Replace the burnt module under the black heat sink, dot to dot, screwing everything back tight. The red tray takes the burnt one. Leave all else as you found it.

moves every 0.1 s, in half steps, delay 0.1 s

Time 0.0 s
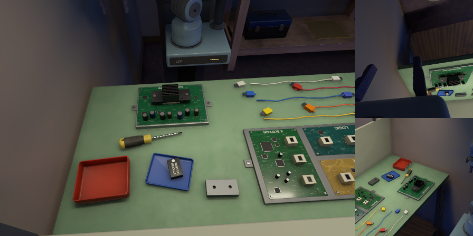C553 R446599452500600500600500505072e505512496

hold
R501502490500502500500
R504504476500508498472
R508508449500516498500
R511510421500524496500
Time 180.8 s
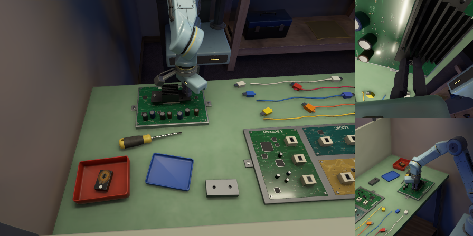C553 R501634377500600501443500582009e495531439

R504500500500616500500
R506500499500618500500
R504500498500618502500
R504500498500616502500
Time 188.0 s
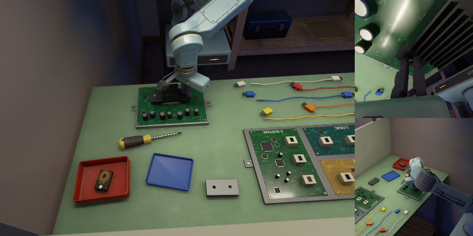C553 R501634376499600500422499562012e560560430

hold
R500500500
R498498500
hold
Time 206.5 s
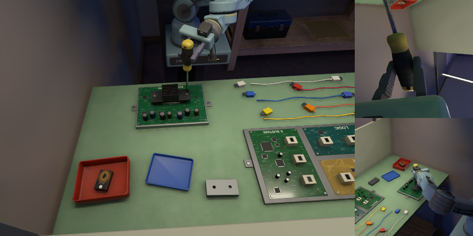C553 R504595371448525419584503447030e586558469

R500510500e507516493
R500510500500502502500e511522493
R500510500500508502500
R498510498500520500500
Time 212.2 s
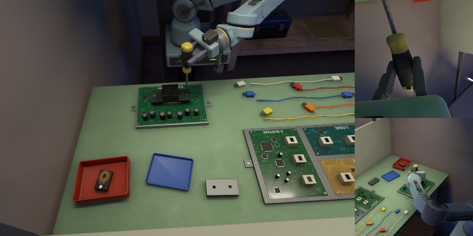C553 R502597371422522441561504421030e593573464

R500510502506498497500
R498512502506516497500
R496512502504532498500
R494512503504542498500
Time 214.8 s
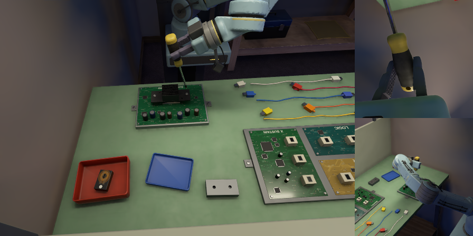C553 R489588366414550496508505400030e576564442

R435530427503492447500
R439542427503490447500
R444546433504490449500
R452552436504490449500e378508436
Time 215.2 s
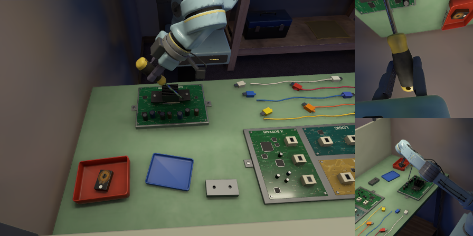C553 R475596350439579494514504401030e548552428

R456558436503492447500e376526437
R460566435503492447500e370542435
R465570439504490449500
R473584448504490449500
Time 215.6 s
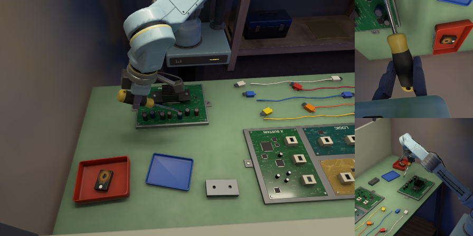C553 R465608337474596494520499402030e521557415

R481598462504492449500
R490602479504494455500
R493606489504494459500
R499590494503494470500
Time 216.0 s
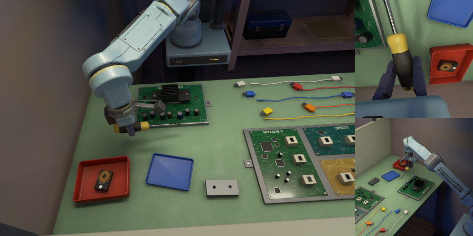C553 R461628330508600496525494403030e497571405

R500568496502496482500
R502542498501498492500
R502528500500500496500
R500518502
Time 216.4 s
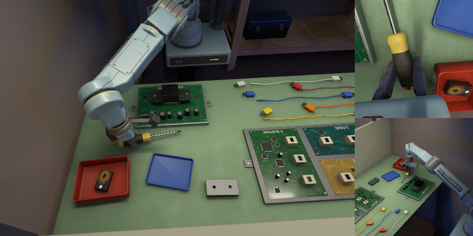C553 R461641329521598497526492404030e489581402

R500510500
R502504500
R500502500500500500510
R500500500500500500506
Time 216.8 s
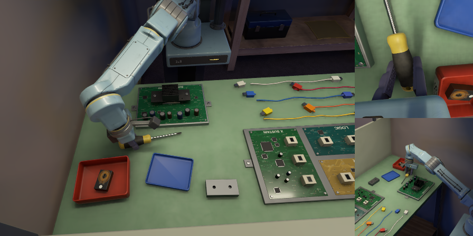C553 R461643329521598497526491404030e490582402

hold
hold
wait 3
R502490498
R502478498
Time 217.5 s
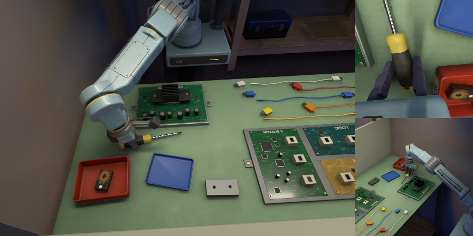C553 R461643329521598497526492404036e489582402

R500458500
R498442504
R501424508
R503414512500500500536
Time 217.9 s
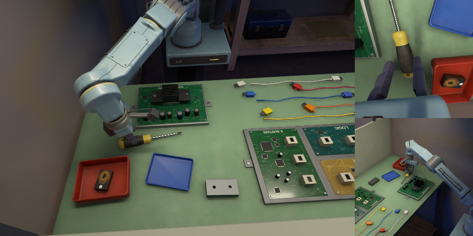C553 R462633329521598497526491404036e489579403

R504408518
R504412520
R505432514
R503456508
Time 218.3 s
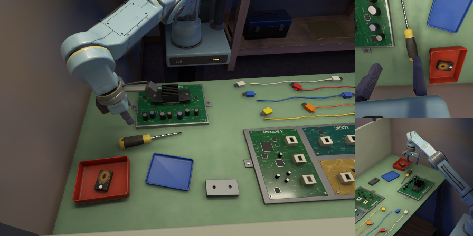C553 R463613333521598497526491404069e488570407

R502482504
R500494502
hold
hold
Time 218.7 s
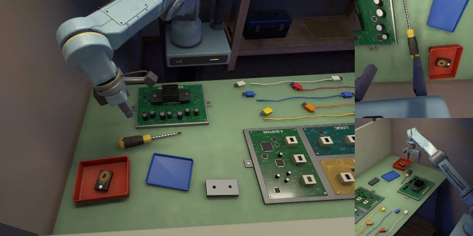C553 R463609334521598497526491404072e488568408

hold
hold
hold
hold
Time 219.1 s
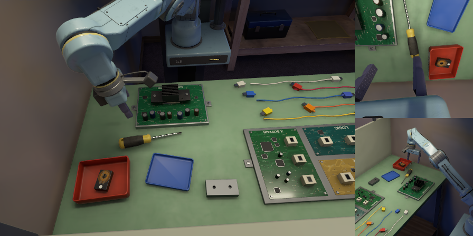C553 R463609334521598497526491404072e488568408

hold
hold
hold
hold
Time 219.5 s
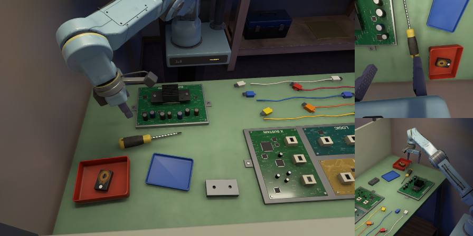C553 R463609334521598497526491404072e488568408

done
